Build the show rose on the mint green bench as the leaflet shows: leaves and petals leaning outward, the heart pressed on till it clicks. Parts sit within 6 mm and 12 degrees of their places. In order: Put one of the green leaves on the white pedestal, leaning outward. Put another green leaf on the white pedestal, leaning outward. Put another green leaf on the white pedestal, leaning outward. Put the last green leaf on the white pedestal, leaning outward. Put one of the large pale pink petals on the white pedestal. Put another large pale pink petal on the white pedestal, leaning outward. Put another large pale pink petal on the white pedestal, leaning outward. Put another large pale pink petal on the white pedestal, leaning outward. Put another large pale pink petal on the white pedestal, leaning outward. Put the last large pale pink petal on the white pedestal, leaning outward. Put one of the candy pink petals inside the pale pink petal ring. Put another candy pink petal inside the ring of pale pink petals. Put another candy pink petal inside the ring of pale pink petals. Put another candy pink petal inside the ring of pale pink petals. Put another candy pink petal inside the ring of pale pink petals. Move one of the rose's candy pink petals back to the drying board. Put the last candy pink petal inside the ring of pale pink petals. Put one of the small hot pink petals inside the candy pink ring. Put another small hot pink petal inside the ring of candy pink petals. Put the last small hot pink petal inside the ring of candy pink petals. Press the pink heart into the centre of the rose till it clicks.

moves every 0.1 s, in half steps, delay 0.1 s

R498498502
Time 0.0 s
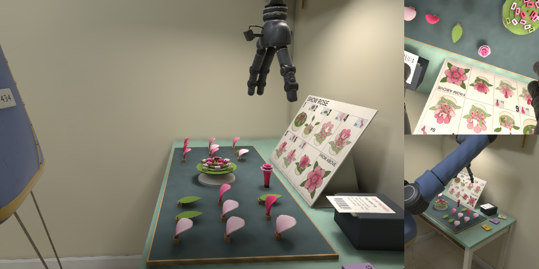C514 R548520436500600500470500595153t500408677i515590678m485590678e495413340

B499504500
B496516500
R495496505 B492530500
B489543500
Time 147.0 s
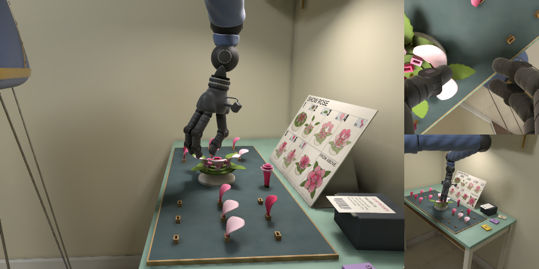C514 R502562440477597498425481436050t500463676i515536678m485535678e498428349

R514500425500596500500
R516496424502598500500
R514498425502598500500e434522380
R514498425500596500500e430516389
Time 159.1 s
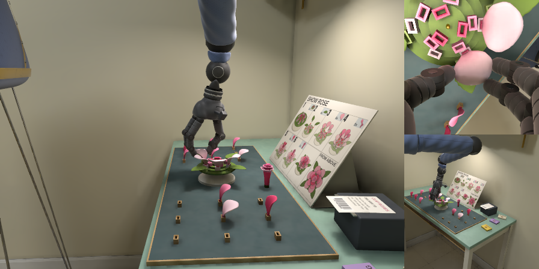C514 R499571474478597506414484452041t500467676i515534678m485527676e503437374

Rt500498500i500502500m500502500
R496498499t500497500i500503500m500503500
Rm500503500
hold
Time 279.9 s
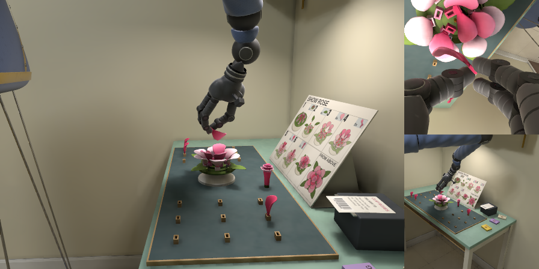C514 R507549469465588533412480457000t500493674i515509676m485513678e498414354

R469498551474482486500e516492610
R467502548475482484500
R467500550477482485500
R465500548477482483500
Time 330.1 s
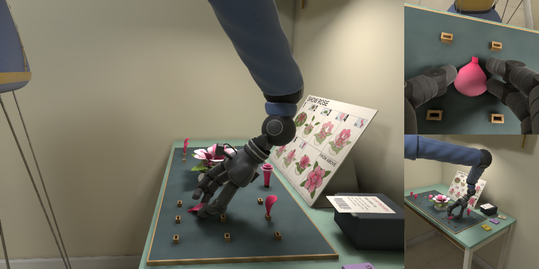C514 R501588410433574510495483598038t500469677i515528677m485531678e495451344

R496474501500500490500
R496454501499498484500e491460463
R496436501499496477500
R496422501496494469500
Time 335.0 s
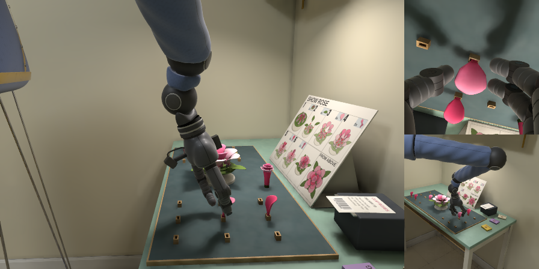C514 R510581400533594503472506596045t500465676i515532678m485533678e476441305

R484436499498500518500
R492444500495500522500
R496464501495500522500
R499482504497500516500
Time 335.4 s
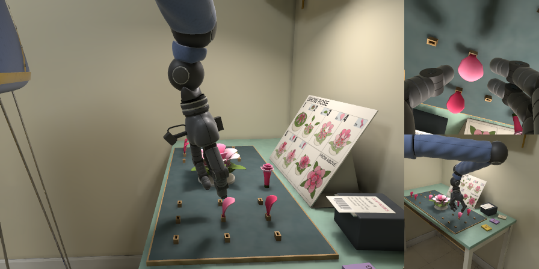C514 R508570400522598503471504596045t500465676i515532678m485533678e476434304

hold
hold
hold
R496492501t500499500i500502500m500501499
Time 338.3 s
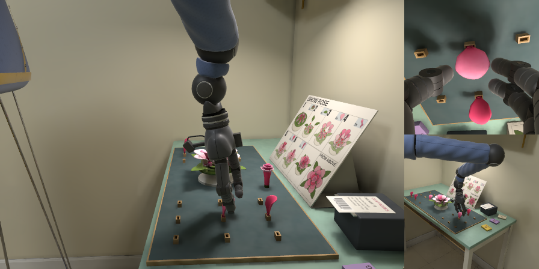C514 R517580401519598498519499598048t500465676i515534678m485534678e482439313

hold
Rt500504500i500497500m500496500
Rt500505500i500496500m500495500
R496496501i500496500m500495500
Rt500505500i500496500m500495500
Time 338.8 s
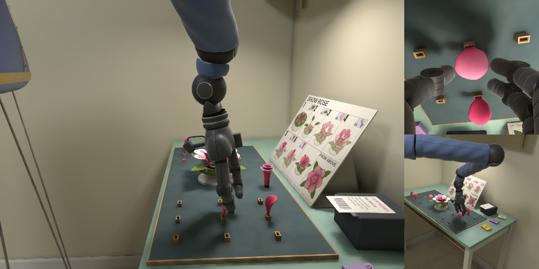C514 R517580401519598498519499598043t500467676i515533678m485532678e482439313

Rt500501500i500499500m500499500
Rt500504499i500497499m500498499
Rt500506498i500494499m500497499
Rt500507498m500496499
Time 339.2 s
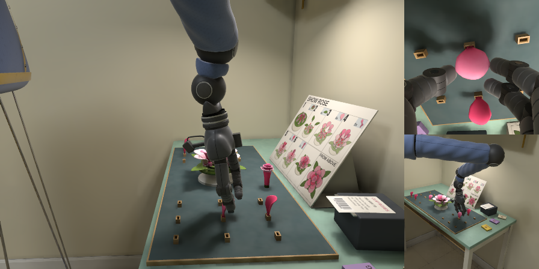C514 R517580401519598498519499598039t500469677i515532678m485528678e482439313

Rt500507498i500492498m500496499
Ri500491498
hold
Rm500499500
Rm500499500
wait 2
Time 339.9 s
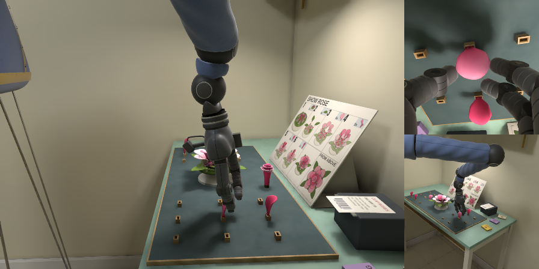C514 R517580401519598498519499598035t500471676i515532678m485523677e482439313

Rt500503499i500495499
Rt500499500i500499500
Rt500498500i500502500m500502500
Rt500498500i500503500m500504500
Rm500503500
Rt500499500m500502500
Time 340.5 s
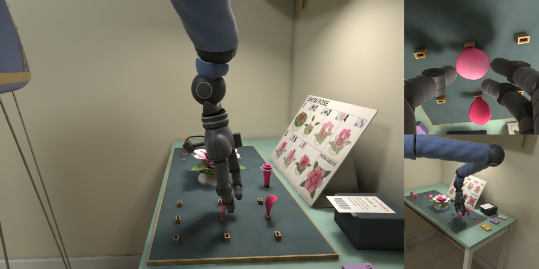C514 R517580401519598498519499598039t500468676i515535678m485525677e482439313

R498498502i500498500
R496500501t500499500i500497500m500504501
Rt500499500m500505501
R496498501m500505501
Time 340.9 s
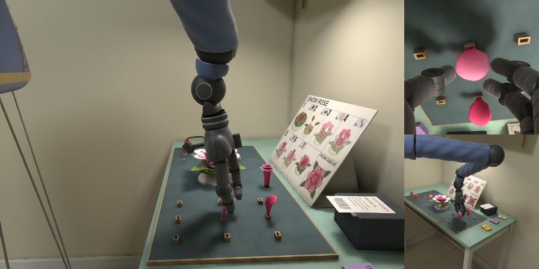C514 R517580401519598498519499598041t500467676i515533678m485528677e482439313

hold
hold
R498496502
Rt500504501i500495500m500496501
hold
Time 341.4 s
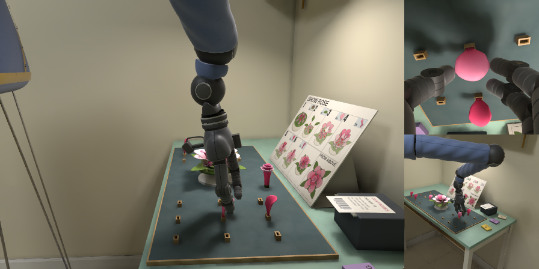C514 R517580401519598498519499598043t500467676i515533678m485531678e482439313

Rt500499500i500499500m500495500
Rt500502499i500498499m500500499
Rt500505498i500495499m500499499
Rt500509497i500493498m500497498
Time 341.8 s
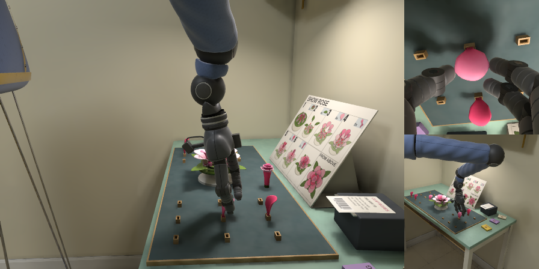C514 R517580401519598498519499598040t500467677i515532678m485527678e482439313

Rt500508498
Ri500492498m500497499
hold
Ri500491498
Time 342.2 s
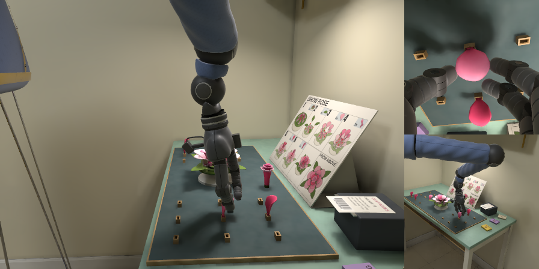C514 R517580401519598498519499598036t500470676i515532678m485524676e482439313

hold
R498496500504502499500
R497494495511504498500
R495490493513504499500
R497482495
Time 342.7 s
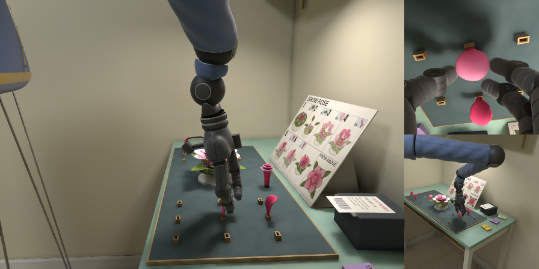C514 R516580400520598501520495598036t500470676i515532678m485524676e479439309

R498472500502502500500
R499460504
R497442503500500502500e494470489
R496424501499500504500e492462488
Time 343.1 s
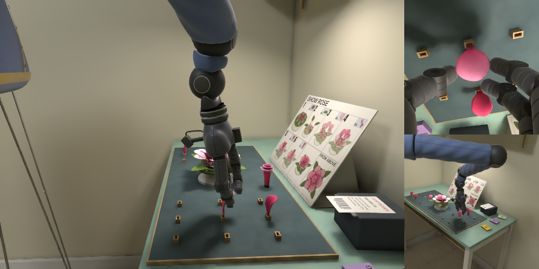C514 R517574400520598504522492597035t500470676i515532678m485524676e477438305

R500412502499500504500e490460488
R499408506499500504500e493460492
R502418527499500504500e506462509
R504446556499500504500e530474543
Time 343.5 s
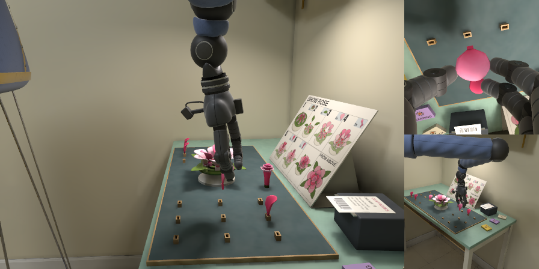C514 R517557400518598504521492597035t500470676i515532678m485524676e475428303

R510470580497500505500
R511488590
R511494592499500504500
R508498590e543500579
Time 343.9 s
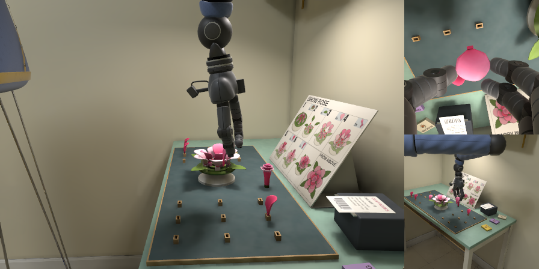C514 R519550415515599503522494597035t500470676i515532678m485524676e484424316

R508496588502500502500e540498582
R509494592502500502500e537502584
R511496594500500502500e535504585
R509498592500500502500e531506584
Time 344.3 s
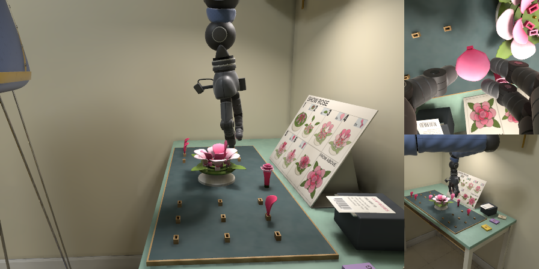C514 R521550434512599503522494597035t500470676i515532678m485524676e493424334

R510496590502500502500e526508579
R510496590502498502500e524510581
R509500584502498502500e520512578
R507500573502500502500e516512571
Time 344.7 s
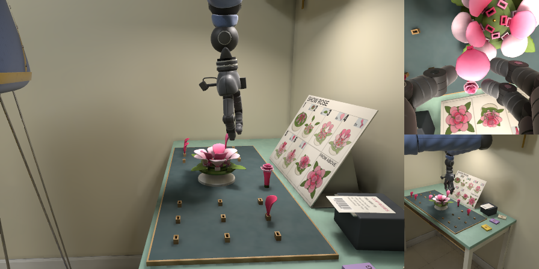C514 R524550454510599503522495598035t500470676i515532678m485524676e499424353

R502506547500500502500e509510543
R499506524500500502500
R498504508
hold
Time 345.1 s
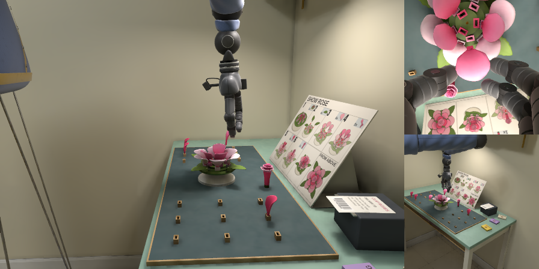C514 R525551465507600503522496598035t500470676i515532678m485524676e501426364

hold
hold
R498504502
R498514502
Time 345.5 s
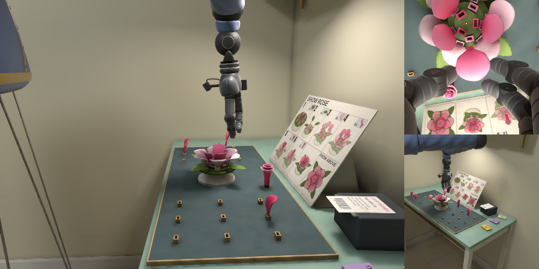C514 R525552465507600503522496598035t500470676i515532678m485524676e502426365

R496526501
R496536501
R496538501
R498532502
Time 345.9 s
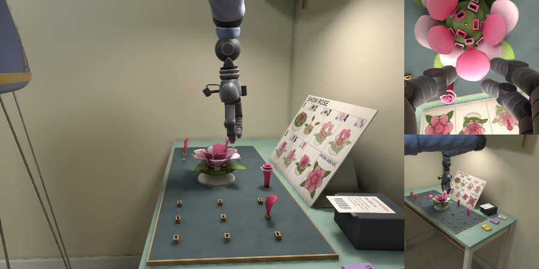C514 R525557465507600503522496598035t500470676i515532678m485524676e502430365

R498522502
R496516501
R496512501
R498510502
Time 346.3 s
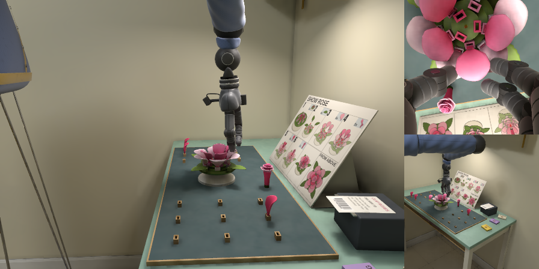C514 R525564465507600503522496598035t500470676i515532678m485524676e502434366

R496508501501500496500
R491506502500500490500e500504500
R491504502500500490500e500502500
R494502501499500494500e500502498
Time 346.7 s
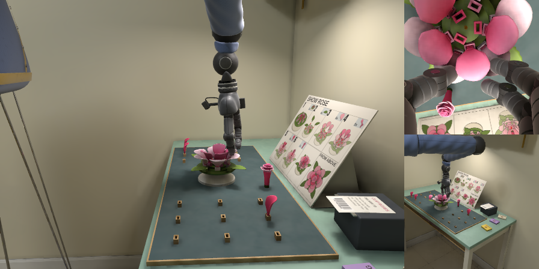C514 R525566465510599503522495598035t500470676i515532678m485524676e502435366

R496500501501500496500e502504498
hold
hold
hold
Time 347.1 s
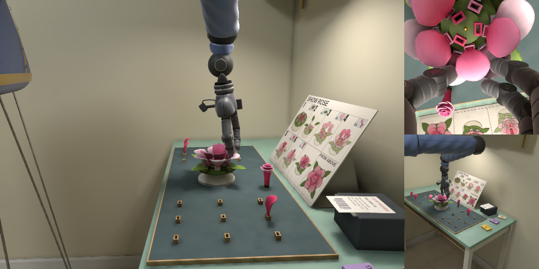C514 R524567465514599503521494598035t500470676i515532678m485524676e502435366

hold
hold
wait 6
Ri500490497m500499500
Rt500504499i500493498
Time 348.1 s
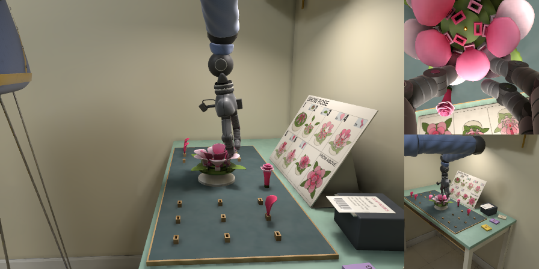C514 R524567465514599503521494598035t500470676i515532678m485524676e502435366

Rt500501500i500498500m500500501
R497498503t500499500i500501500m500502500
Rt500498500i500502500m500503500
hold
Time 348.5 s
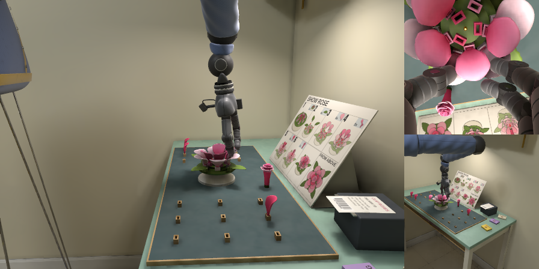C514 R524567465514599503521494598037t500469676i515533679m485524677e502435366

hold
R498496502
R498492502
R498486502i500499500
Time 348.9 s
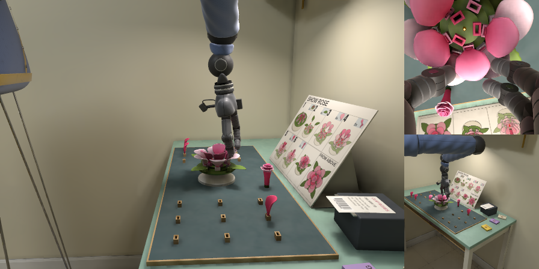C514 R524567466514599503521494598040t500468676i515534678m485526676e502435366

R497474503
R496462511m500503501
R487460540t500499500i500499500m500505501
R478464573498498498500i500499500e508482567
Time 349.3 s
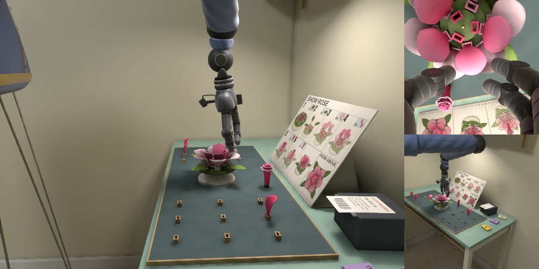C514 R524562466514599504521493597040t500468676i515533678m485526677e502432366

R474478603497498495500e509490600
R470490620499498494500m500502501
R468500624499500494500e502516617
R471502619499500494500
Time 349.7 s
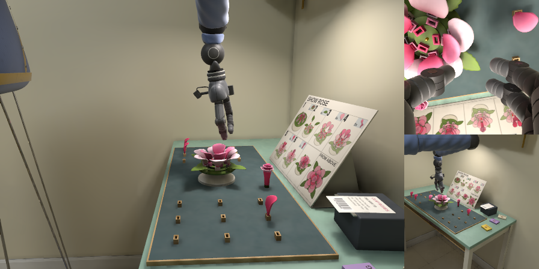C514 R519558486516599503520494598043t500467676i515532678m485531678e504431385

R472524602
R475548579501498496500e491538582
R485558544
R495552513
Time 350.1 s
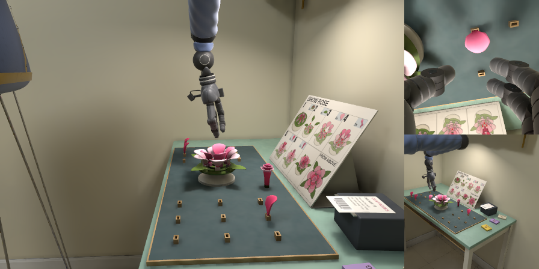C514 R514563508519598502520494598043t500467676i515532678m485532678e502436408

R498536498
R498516498
hold
hold
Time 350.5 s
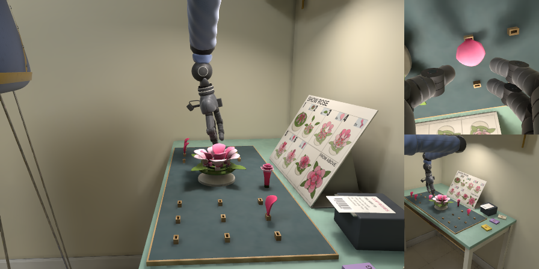C514 R514572510519598503519493598043t500467676i515532678m485532678e502441411

R498498502t500499501i500501500m500501500
R498504500t500497501i500502500m500502500
R498512500t500498500
R498522500502500502500
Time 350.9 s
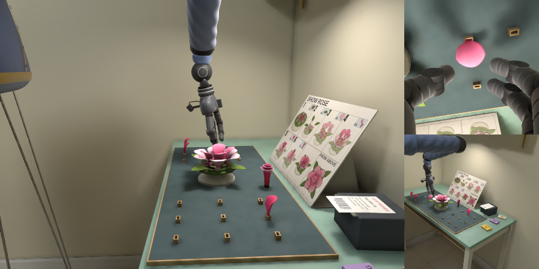C514 R514572510520598503519493598045t500466677i515533678m485532678e502442410

R498528500m500501500
R498526500
R498518502
R498510502e499504506
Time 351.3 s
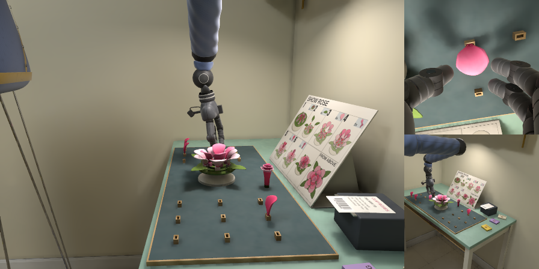C514 R514578510518598504519493598047t500465676i515534678m485534678e501446410

R498504502e499502504
hold
hold
hold
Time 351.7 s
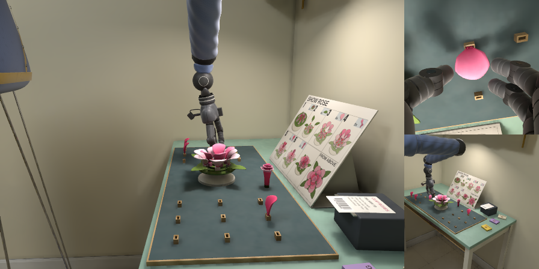C514 R514580510518598504519493598047t500465676i515534678m485534678e501446411

Rt500504500i500495500m500495500
hold
Rt500505500i500494500m500495500
R496500501t500501500i500499500m500499500
Rt500503499i500497499m500498499
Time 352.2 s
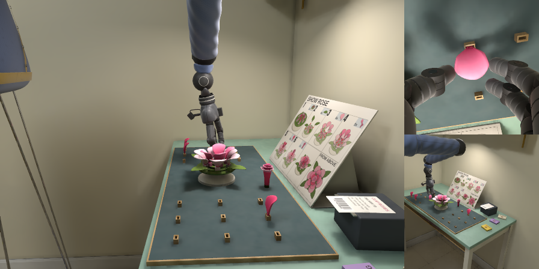C514 R514580510518598504519493598041t500468677i515531679m485530678e501446411

R498498500t500505498i500494498m500497498
Rt500507498i500493498m500495499
Ri500493498
R498498502i500492498m500497500
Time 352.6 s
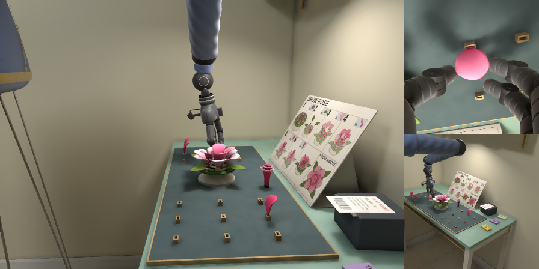C514 R514580510518598504519493598038t500469676i515531678m485527677e501446411

Rt500507499i500491498
Rm500498500
hold
hold
R493496503497502495500
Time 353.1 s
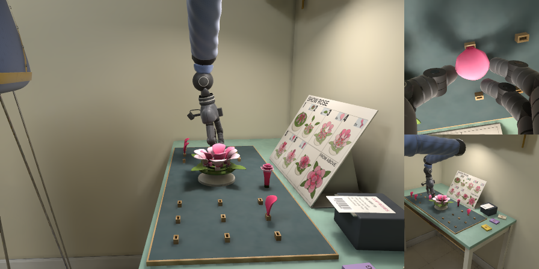C514 R514580510518598504519493598035t500470676i515531678m485523677e501446411

R491492504494502491500
R493486505496500491500
R495478503499498496500
R498466500500488500500
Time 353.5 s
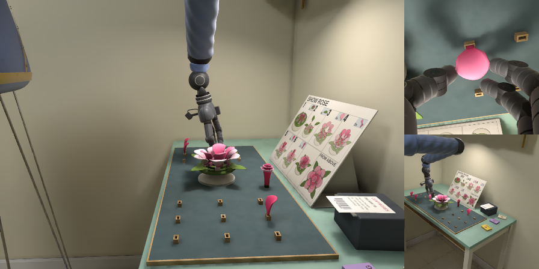C514 R513578510523597501519494598035t500470676i515532678m485523677e501445414

R498454500499478504500
R498434500499470504500e507448475
R498418500499464504500
R498410498497462505500
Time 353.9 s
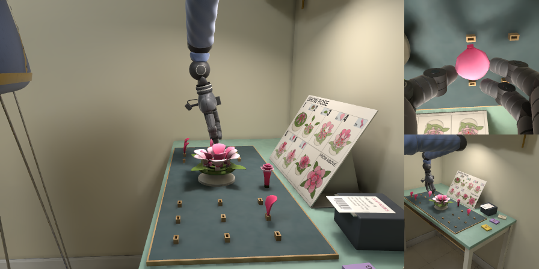C514 R513567510521598505502494600035t500470676i515532678m485523677e502438410

R495412493497462505500
R488430471499462506500e503446447
R480454442497464505500
R473476425497464505500
